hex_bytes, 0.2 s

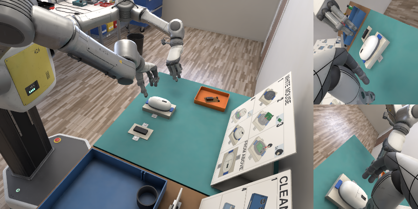R -6 533 752, 25 97 -9, 42 -3 91, 66, tips 12 10 134, 26 92 136, 7 92 136, -11 44 71. L 129 573 914, 36 91 -21, 42 4 91, 8, tips 16 -33 135, 17 -68 136, 7 -47 80, -11 -43 71. Base. Camera 661, 3 64 77, 100 -5 0

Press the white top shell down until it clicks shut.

done
